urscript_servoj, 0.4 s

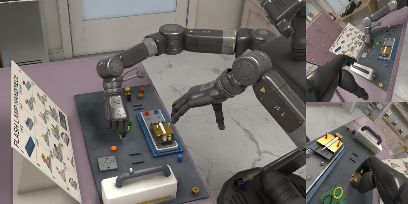R joints 106 32 -87 62 119 -71 -61, 654 -137 47, 0 0 -100, 6 100 0, 11, tips 15 26 124, 15 62 125, 6 44 71, -10 40 63, -21 39 57. L joints 127 48 -70 104 98 -85 21, 522 148 291, 0 0 -100, -77 64 0, 96, tips 15 12 123, 21 -106 124, 4 -106 125, -13 -107 122, -28 -104 102. Torso joints 97. Camera 922 867 950, -28 -75 -60, -94 33 3
servoj([1.8444, 0.5515, -1.5133, 1.0824, 2.0750, -1.2384, -1.0693]) # right
rq_move(225) # right
set_thumb([0.015, 0.026, 0.124]) # right
set_index([0.015, 0.062, 0.125]) # right
set_middle([0.006, 0.044, 0.071]) # right
set_ring([-0.010, 0.040, 0.063]) # right
set_little([-0.021, 0.039, 0.057]) # right
servoj([2.2139, 0.8364, -1.2151, 1.8130, 1.7184, -1.4764, 0.3695]) # left
rq_move(0) # left
set_thumb([0.015, 0.012, 0.123]) # left
set_index([0.021, -0.106, 0.124]) # left
set_middle([0.004, -0.106, 0.125]) # left
set_ring([-0.013, -0.107, 0.122]) # left
set_little([-0.028, -0.104, 0.102]) # left
set_torso([0.097])

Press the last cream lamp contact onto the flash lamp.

servoj([2.0258, 0.7501, -1.6454, 1.5391, 1.8701, -0.9825, -0.3419]) # right
rq_move(255) # right
set_thumb([0.017, 0.047, 0.118]) # right
set_index([0.019, 0.041, 0.117]) # right
set_middle([0.006, 0.044, 0.067]) # right
set_ring([-0.010, 0.040, 0.059]) # right
set_little([-0.021, 0.040, 0.054]) # right
servoj([2.2121, 0.8370, -1.2159, 1.8134, 1.7177, -1.4750, 0.3690]) # left
